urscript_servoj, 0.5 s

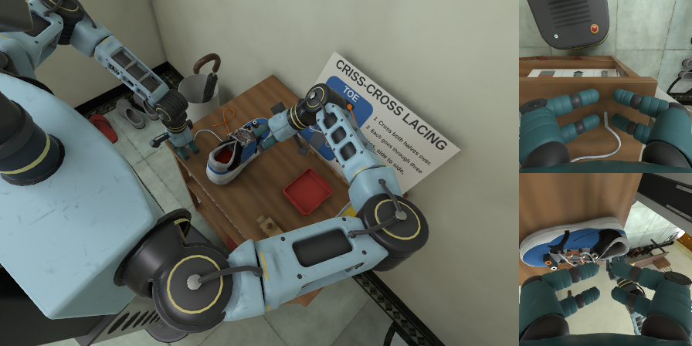R joints 87 40 -101 92 -55 69 47, 432 -65 186, -33 50 -80, -93 0 38, 14, tips 19 -15 109, 19 15 109, -19 15 109, -19 -15 109. L joints 75 45 -118 116 -118 62 161, 330 159 -1, -3 0 -100, 17 99 0, 14, tips 19 15 109, 19 -15 110, -19 -15 109, -19 15 109. Torso joints 717. Base. Camera 87 -280 820, 38 21 -90, 63 -77 9
servoj([1.5262, 0.7023, -1.7582, 1.6039, -0.9632, 1.2032, 0.8184]) # right
rq_move(224) # right
set_thumb([0.019, -0.015, 0.109]) # right
set_index([0.019, 0.015, 0.109]) # right
set_middle([-0.019, 0.015, 0.109]) # right
set_ring([-0.019, -0.015, 0.109]) # right
servoj([1.3083, 0.7876, -2.0630, 2.0238, -2.0554, 1.0808, 2.8027]) # left
rq_move(222) # left
set_thumb([0.019, 0.015, 0.109]) # left
set_index([0.019, -0.015, 0.110]) # left
set_middle([-0.019, -0.015, 0.109]) # left
set_ring([-0.019, 0.015, 0.109]) # left
set_torso([0.717])
set_base([0.000, 0.000, 0.0000])

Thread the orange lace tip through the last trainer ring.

servoj([1.5259, 0.7018, -1.7581, 1.6024, -0.9629, 1.2038, 0.8175]) # right
set_middle([-0.019, 0.015, 0.108]) # right
set_ring([-0.019, -0.014, 0.108]) # right
servoj([1.4288, 0.7497, -2.0236, 1.8863, -1.6918, 1.1559, 1.8197]) # left
set_thumb([0.019, 0.015, 0.110]) # left
set_index([0.019, -0.015, 0.109]) # left
set_base([0.000, 0.000, 0.0003])
